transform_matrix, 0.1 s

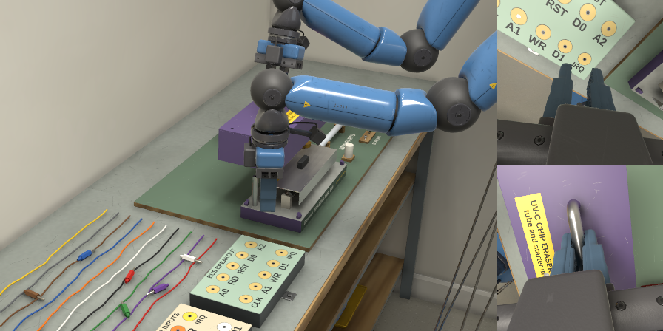R 588 -141 239, 17 29 -94, 87 -49 0, 11. L 628 167 157, 0 0 -100, -8 -100 0, 20. Base. Camera 788 1435 873, -9 -89 -45, -100 8 2
right matrix: 0.463 0.871 0.166 0.588 0.820 -0.492 0.294 -0.141 0.338 0.000 -0.941 0.239; gripper: 0.011
left matrix: 0.997 -0.083 -0.001 0.628 -0.083 -0.997 -0.005 0.167 -0.001 0.005 -1.000 0.157; gripper: 0.020
base: 0.000 0.000 0.000

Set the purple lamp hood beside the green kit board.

right matrix: 0.463 0.870 0.171 0.624 0.819 -0.494 0.294 -0.162 0.340 0.004 -0.940 0.234; gripper: 0.000
left matrix: 0.997 -0.083 -0.001 0.628 -0.083 -0.997 -0.005 0.167 -0.001 0.005 -1.000 0.158
